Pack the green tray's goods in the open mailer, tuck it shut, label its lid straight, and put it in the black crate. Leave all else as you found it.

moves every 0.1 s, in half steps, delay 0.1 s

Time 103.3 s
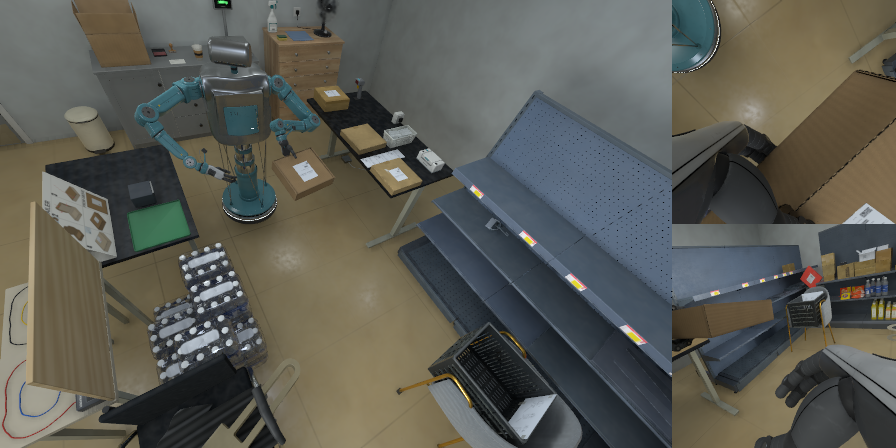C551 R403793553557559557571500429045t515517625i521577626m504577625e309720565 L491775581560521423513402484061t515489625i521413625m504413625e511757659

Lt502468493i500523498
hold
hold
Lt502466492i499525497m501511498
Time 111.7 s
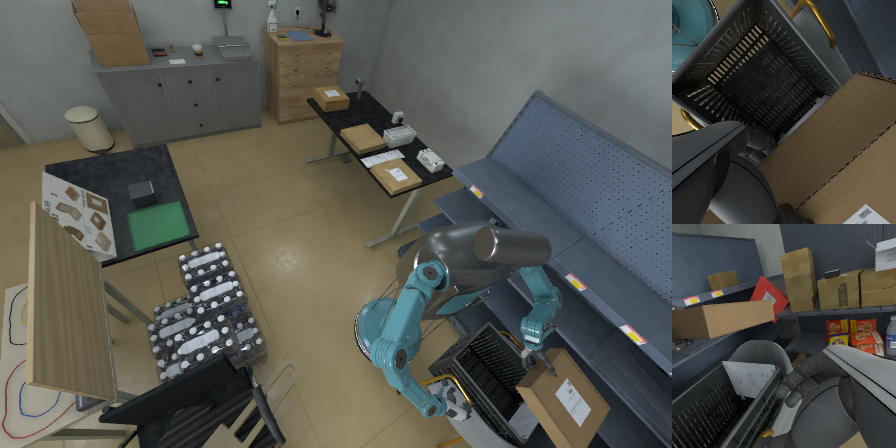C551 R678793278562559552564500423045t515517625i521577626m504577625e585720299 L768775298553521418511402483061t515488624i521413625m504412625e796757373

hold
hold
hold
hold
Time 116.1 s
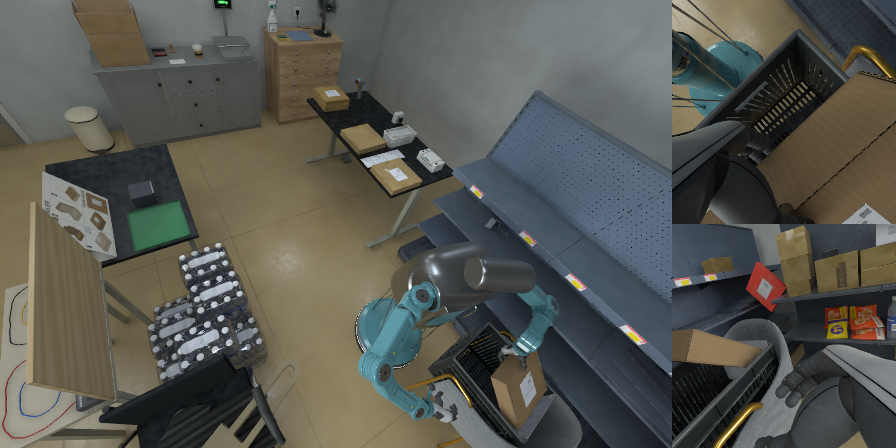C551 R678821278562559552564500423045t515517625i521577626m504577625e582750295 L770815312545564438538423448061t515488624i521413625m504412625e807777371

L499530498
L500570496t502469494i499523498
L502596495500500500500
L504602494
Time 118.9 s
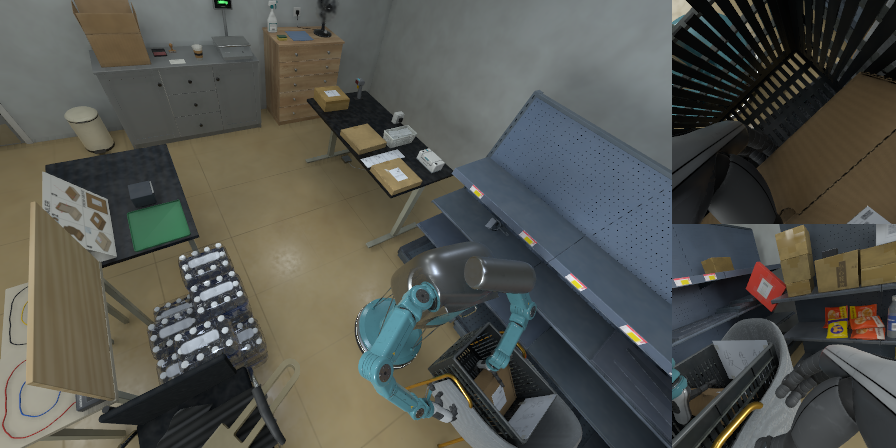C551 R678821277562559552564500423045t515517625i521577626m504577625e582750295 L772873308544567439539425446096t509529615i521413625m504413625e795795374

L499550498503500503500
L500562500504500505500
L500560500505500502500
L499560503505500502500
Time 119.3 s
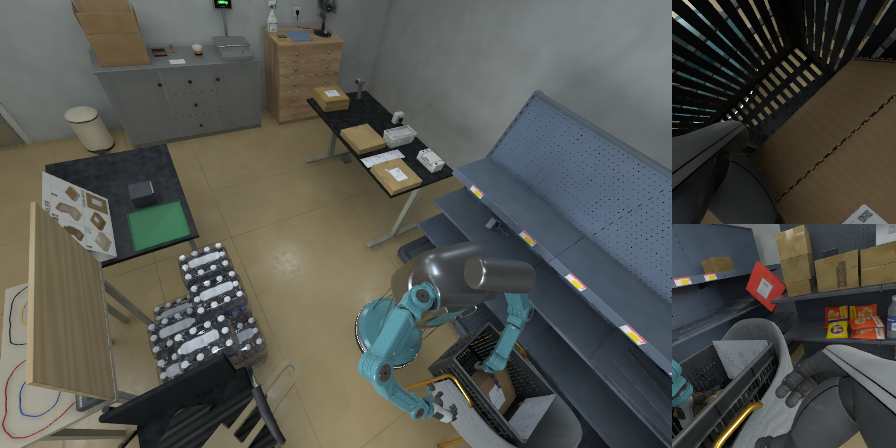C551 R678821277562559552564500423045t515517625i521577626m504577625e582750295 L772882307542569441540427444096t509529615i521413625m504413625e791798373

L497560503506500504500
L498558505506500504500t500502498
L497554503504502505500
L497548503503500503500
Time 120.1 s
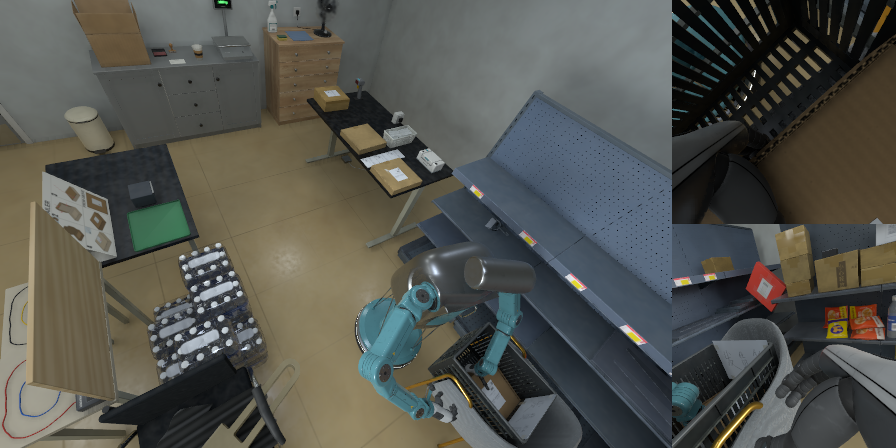C551 R678821277562559552564500423045t515517625i521577626m504577625e582750295 L771905309539574445543433440096t510530614i521413625m504413625e778805367

L488508518t499500500
L485502521503500503500
L485500523506500504500
L484498524507500506500
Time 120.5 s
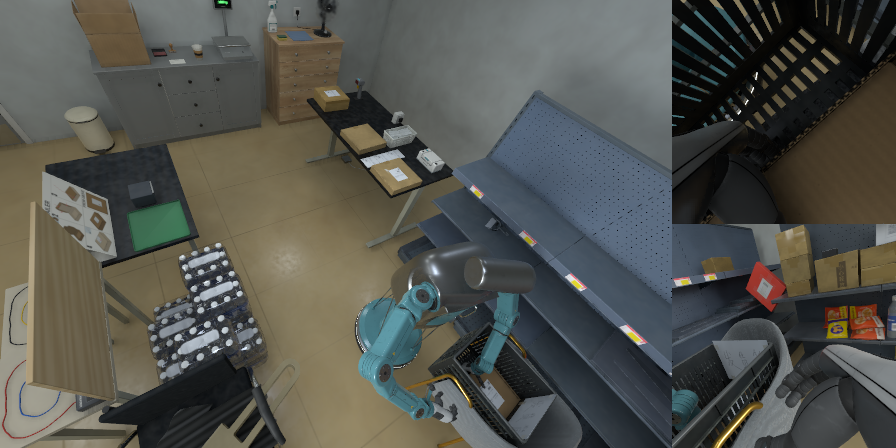C551 R678821277562559552564500423045t515517625i521577626m504577625e582750295 L769908312539575446544434439096t509529614i521413625m504413625e777806368

L485498521507500506500
L490498513
hold
hold
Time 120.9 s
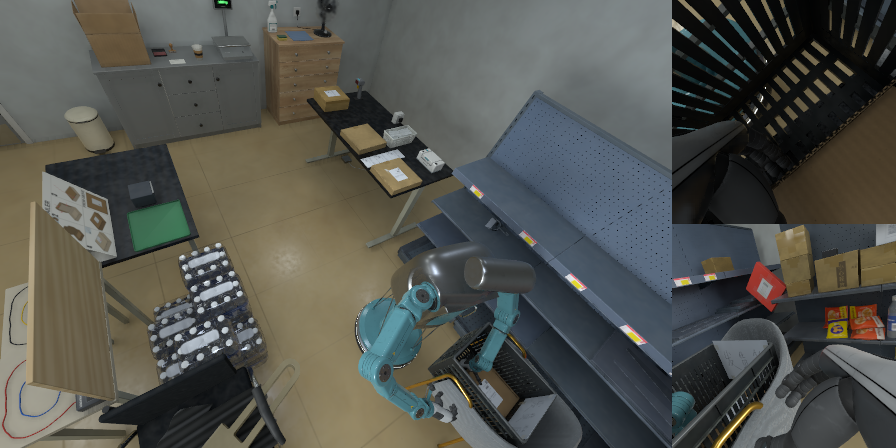C551 R678821277562559552564500423045t515517625i521577626m504577625e582750295 L766907316536578449546438436096t509529614i521414625m504413625e778806370

hold
L499470503
L499438503
L499424503
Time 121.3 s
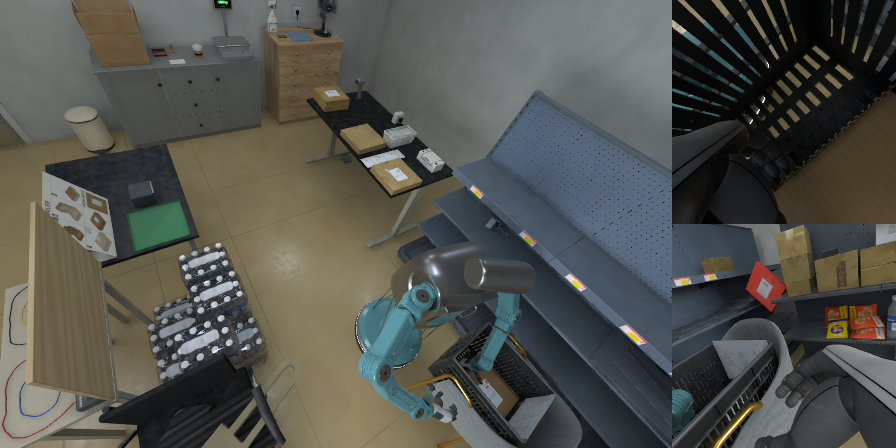C551 R678821277562559552564500423045t515517625i521577626m504577625e582750295 L766903317536578450546438436096t509529614i521414625m504413625e780805370

L499422503
L500418500
L501412497499500498500
L502402495497500497500
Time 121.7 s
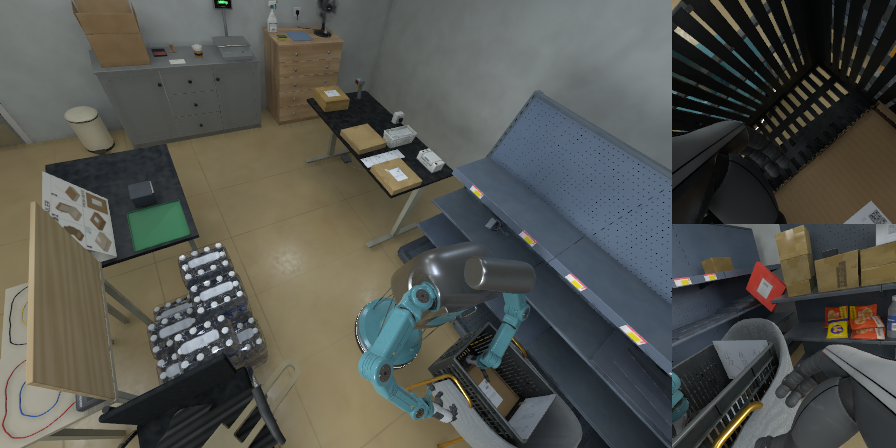C551 R678821277562559552564500423045t515517625i521577626m504577625e582750295 L766884317536578449546438436096t509529614i521414625m504413625e792798375

L505390491494500496500
L507384491493500494500
L506382489493500494500
L508382488493498494500
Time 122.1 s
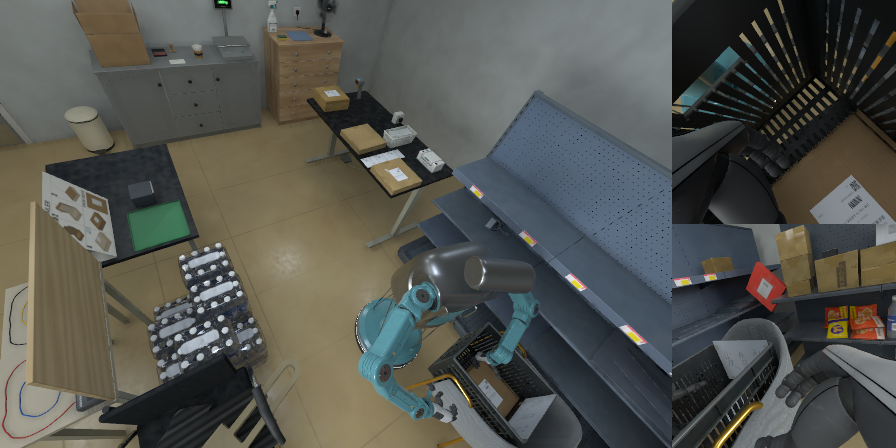C551 R678821277562559552564500423045t515517625i521577626m504577625e582750295 L767860315539574445543433439096t509529614i521414625m504413625e800790376

L508382488493498494500
L508384488491500495500
L508384488491500495500
L508382488493500494500
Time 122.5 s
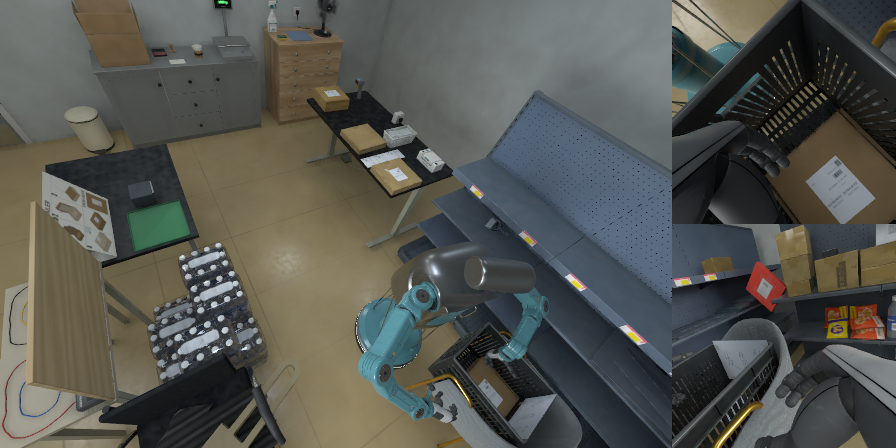C551 R678821277562559552564500423045t515517625i521577626m504577625e582750295 L769835313541570441541428444096t509529614i521414625m504413625e805782374

L506390489493500494500
L504430494
hold
hold
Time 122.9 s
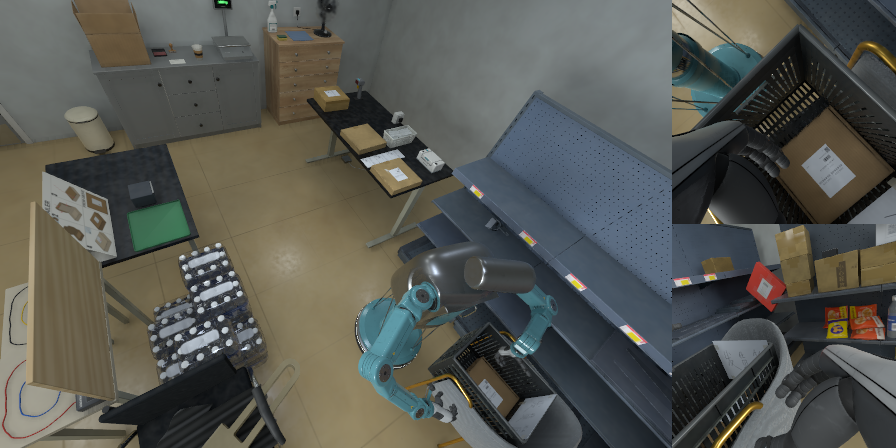C551 R678821277562559552564500423045t515517625i521577626m504577625e582750295 L769820312543567439539425446096t509529614i521414625m504413625e807778371

hold
hold
hold
hold
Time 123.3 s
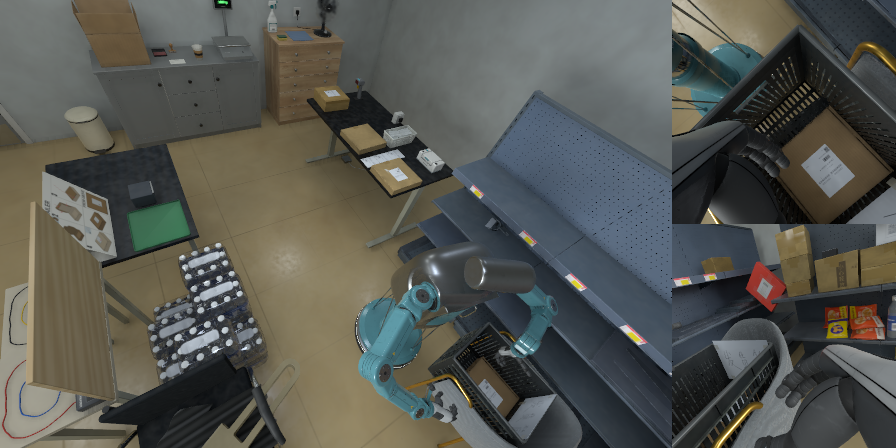C551 R678821277562559552564500423045t515517625i521577625m504577625e582750295 L769820312543567439539425446096t509529614i521414625m504413625e807778371

hold
hold
hold
hold
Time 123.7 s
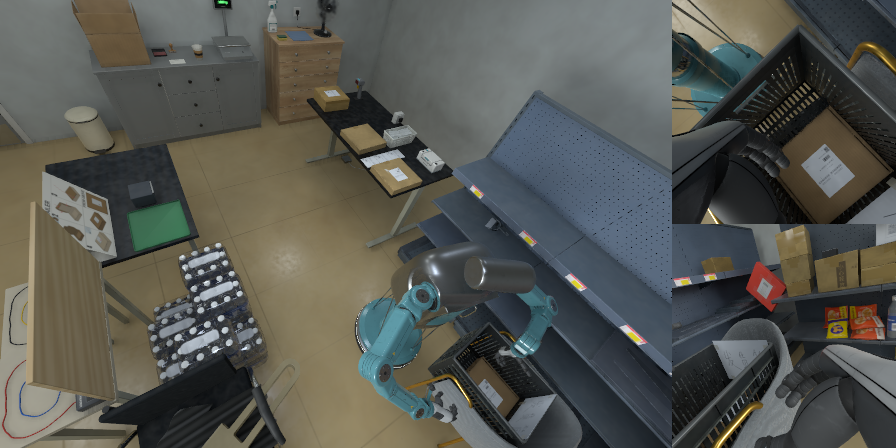C551 R678821277562559552564500423045t515517625i521577626m504577625e582750295 L769820312543567439539425446096t509529614i521414625m504413625e807778371

done
